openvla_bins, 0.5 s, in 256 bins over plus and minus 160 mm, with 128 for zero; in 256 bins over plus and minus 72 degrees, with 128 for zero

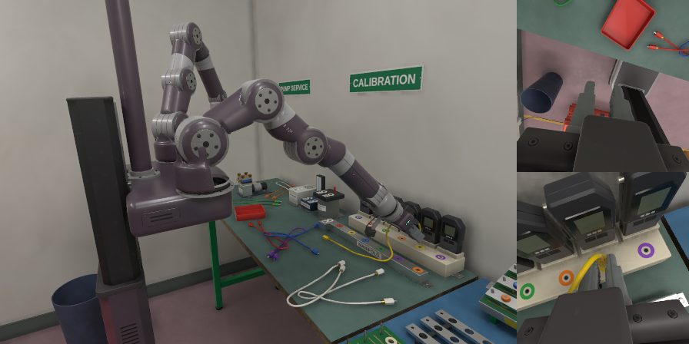R 491 197 928, 73 60 33, 24 22 -95, 12. L -156 -93 1294, 6 97 25, 51 19 -84, 23. Base. Camera 533, -5 -97 -25

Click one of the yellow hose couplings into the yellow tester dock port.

132 131 128 128 126 133 0 128 128 128 128 128 128 62 128 128 128
